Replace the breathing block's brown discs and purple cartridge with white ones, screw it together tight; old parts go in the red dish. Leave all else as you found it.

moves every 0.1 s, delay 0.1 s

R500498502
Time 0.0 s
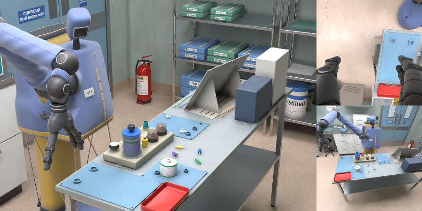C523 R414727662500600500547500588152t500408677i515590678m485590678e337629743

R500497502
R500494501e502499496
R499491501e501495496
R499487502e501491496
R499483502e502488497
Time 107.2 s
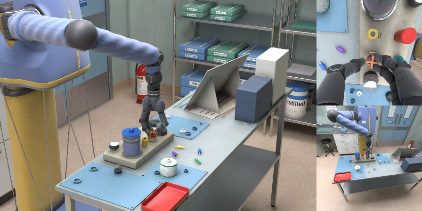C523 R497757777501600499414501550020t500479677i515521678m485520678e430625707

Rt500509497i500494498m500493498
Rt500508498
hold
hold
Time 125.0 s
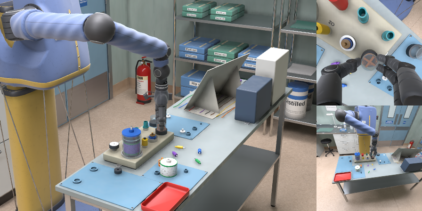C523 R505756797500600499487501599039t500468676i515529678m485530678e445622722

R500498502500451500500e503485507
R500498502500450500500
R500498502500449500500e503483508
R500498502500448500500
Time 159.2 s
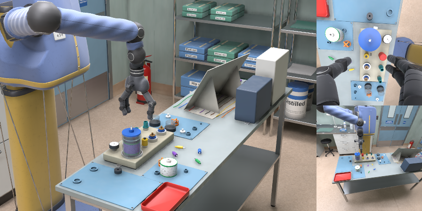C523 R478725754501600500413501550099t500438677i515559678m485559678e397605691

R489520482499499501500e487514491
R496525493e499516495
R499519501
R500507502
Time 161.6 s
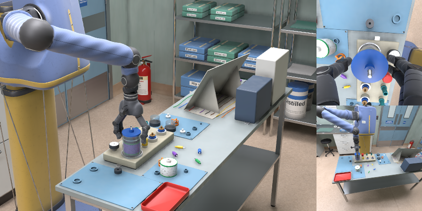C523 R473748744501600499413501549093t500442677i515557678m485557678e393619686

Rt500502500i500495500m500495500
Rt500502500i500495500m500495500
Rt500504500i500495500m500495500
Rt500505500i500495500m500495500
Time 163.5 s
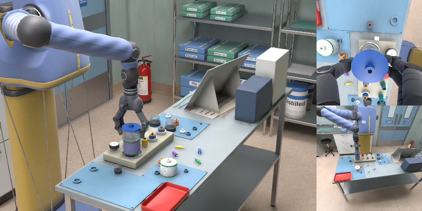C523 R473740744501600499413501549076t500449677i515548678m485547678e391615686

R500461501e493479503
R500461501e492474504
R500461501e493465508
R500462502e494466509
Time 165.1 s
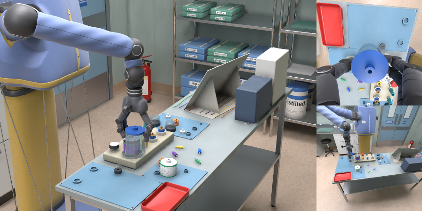C523 R479733710500600500413500549076t500449677i515548678m485547678e382607684

R505542466
R503536477
R502528488
R500518497
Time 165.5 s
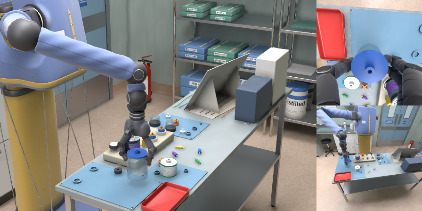C523 R481751696500600500413500550076t500449677i515548678m485547678e384619682

R500510501
R500503502
hold
hold
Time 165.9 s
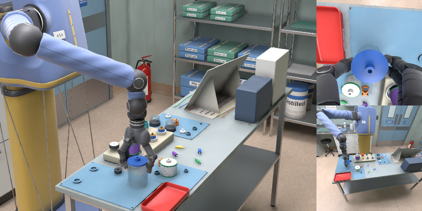C523 R482757695500600499413500550076t500449677i515548678m485547678e385622682

R500500501t500509499i500493499m500493499
Rt500501500i500499500m500499500
Rt500499500i500501500m500501500
Rt500497500i500502500m500502500
Rt500496500i500503500m500503500
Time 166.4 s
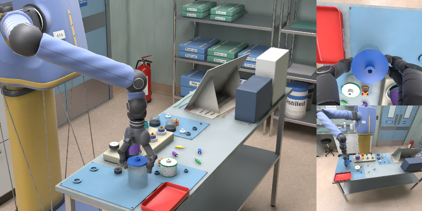C523 R482757695500600499413501550078t500448677i515549678m485549678e385622682

Rt500493500i500508500m500508500
Rt500493500i500509500m500510500
Ri500507500m500507500
Rt500498500i500503500
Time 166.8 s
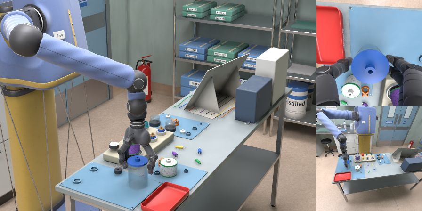C523 R482757695500600499413501550091t500442677i515555678m485555678e385623682

hold
R499492501
R499480501
R500470502e497487501
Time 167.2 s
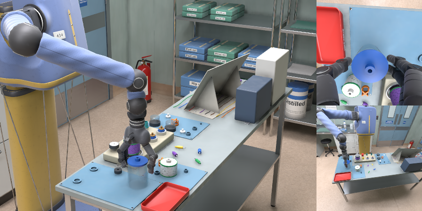C523 R482755695500600499413501550096t500440677i515558678m485558678e385622682

R500468502e496485501
R500474502e497488501
R500486501
hold
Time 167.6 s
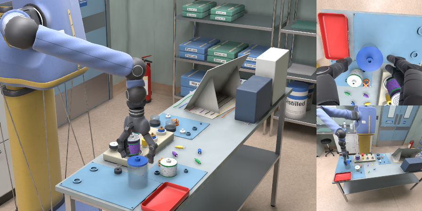C523 R482744695501600499413501550096t500440677i515558678m485558678e382616682

hold
hold
R499487504t500509500i500492500m500492500
R498475509t500513498i500488499m500488499
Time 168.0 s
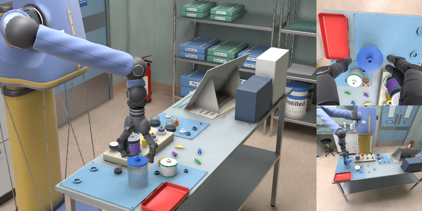C523 R482744695500600499413501550096t500440677i515558678m485558678e382616682

R496469523i500488498m500488498
R493471538t500511493i500488491m500488491
R492473549t500511488i500486483m500486483e502486504
R491476555t500512485i500488485m500488485e505486505
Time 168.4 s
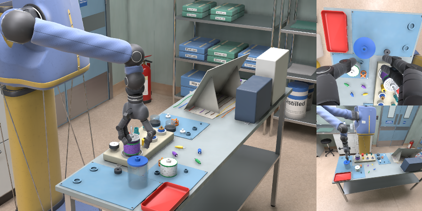C523 R480733706501600499413501550065t500455672i515542673m485542673e380611683

R491480558t500511489i500489491m500489491e507489505
R490483559501499501500t500507494i500491497m500491497e510492505
R489488557i500497499m500495499e513495506
R491494553t500502499i500496499m500496499e515497506
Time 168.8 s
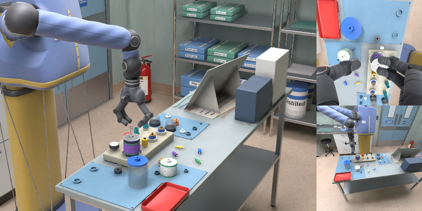C523 R476725729501600498413502550038t500469659i515529661m485529660e383605685

R493508542t500504500m500498500
R495520528t500498501i500495499m500496499
R497529514t500503500i500498500m500499500
R499529505t500503498i500498499m500498499
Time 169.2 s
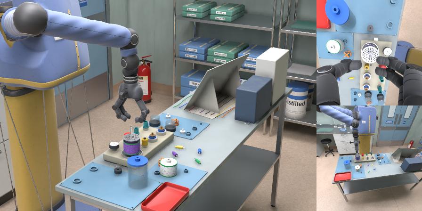C523 R473730743500600499413501549033t500470659i515525660m485525660e389605687

R499519501t500504499i500501500m500501500
R499508501t500502499i500498500m500498500
Rt500500501i500501501m500501501
hold
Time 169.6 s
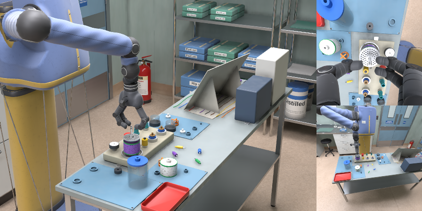C523 R473738743500600499413500549029t500473658i515524660m485524659e391611687

hold
hold
R499510501
R499520502e503512498
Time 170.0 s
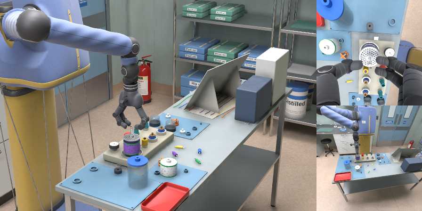C523 R473738744500600499413501549030t500473658i515525660m485525660e391611687

R499525502e507514500
R500522502
R500514501
hold
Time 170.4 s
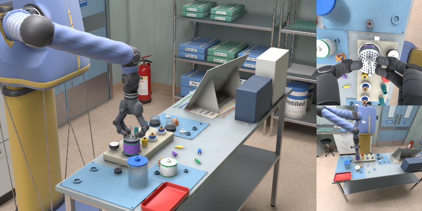C523 R473748744500600499413500549030t500473658i515525660m485525660e394616687

hold
R499499502
Rt500504500i500496500m500496500
Rt500505500i500495500m500495500
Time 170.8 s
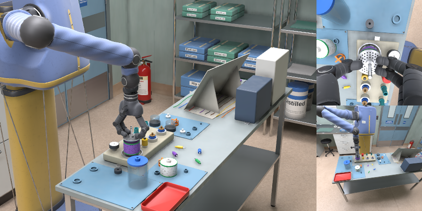C523 R473748744500600499413500549030t500473658i515525660m485525660e394617687

hold
Rt500503500i500495500m500495500
Rt500503500i500495500m500495500
Ri500495500m500495500
